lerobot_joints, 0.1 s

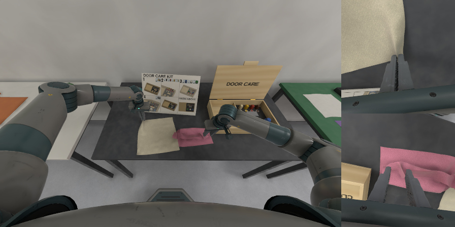R joints 39 48 -62 120 -130 87 -124, 500 -236 88, 15 7 -99, -11 99 5, 33. L joints 75 27 -111 74 -97 60 -129, 662 205 25, 0 0 -100, 0 100 0, 3. Torso joints 854. Base. Head 0 52. Camera 132 -1 772, 61 0 -79, 0 -100 0
{"right_j1.pos": 39.1, "right_j2.pos": 48.0, "right_j3.pos": -62.3, "right_j4.pos": 119.7, "right_j5.pos": -130.0, "right_j6.pos": 86.5, "right_j7.pos": -124.0, "right_grip.pos": 26, "left_j1.pos": 75.0, "left_j2.pos": 27.4, "left_j3.pos": -110.5, "left_j4.pos": 74.1, "left_j5.pos": -97.0, "left_j6.pos": 60.2, "left_j7.pos": -129.0, "left_grip.pos": 2, "t1.pos": 854.4, "forward.pos": 0.0, "left.pos": 0.0, "turn_left.pos": 0.0, "pan.pos": 0.0, "tilt.pos": 51.9}

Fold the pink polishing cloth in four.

{"right_j1.pos": 43.0, "right_j2.pos": 41.8, "right_j3.pos": -63.9, "right_j4.pos": 110.6, "right_j5.pos": -126.0, "right_j6.pos": 91.7, "right_j7.pos": -125.7, "right_grip.pos": 23, "left_j1.pos": 75.0, "left_j2.pos": 27.5, "left_j3.pos": -110.5, "left_j4.pos": 74.2, "left_j5.pos": -97.0, "left_j6.pos": 60.2, "left_j7.pos": -128.9, "left_grip.pos": 4, "t1.pos": 854.4, "forward.pos": 0.0, "left.pos": 0.0, "turn_left.pos": 0.0, "pan.pos": 0.0, "tilt.pos": 51.9}
